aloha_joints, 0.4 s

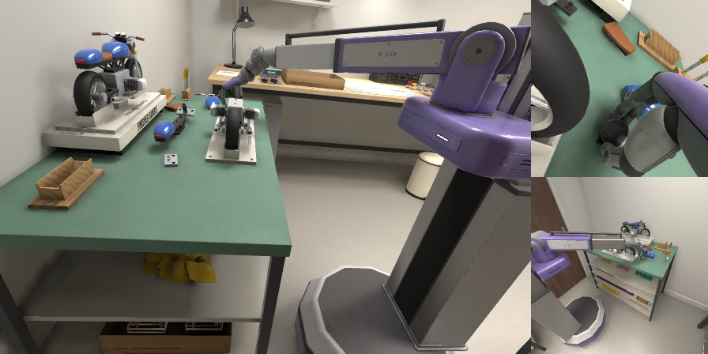R joints 46 81 219 25 -51 -45, 640 -509 890, 0 0 -100, 98 -22 0, 29, tips 15 25 122, 24 68 123, 6 71 123, -9 31 75, -17 31 66. Torso joints 703. Base. Camera 603 656 1201, -11 -87 -48, -99 7 11
[0.807, 1.410, 0.219, 0.442, -0.895, -0.780, 0.31, 0.015, 0.025, 0.122, 0.024, 0.068, 0.123, 0.006, 0.071, 0.123, -0.009, 0.031, 0.075, -0.017, 0.031, 0.066, 0.703, 0.000, 0.000, 0.000]

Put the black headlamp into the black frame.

[0.806, 1.423, 0.218, 0.437, -0.907, -0.772, 0.15, 0.016, 0.037, 0.119, 0.023, 0.063, 0.122, 0.006, 0.065, 0.121, -0.008, 0.029, 0.068, -0.016, 0.030, 0.060, 0.703, 0.000, 0.000, 0.000]
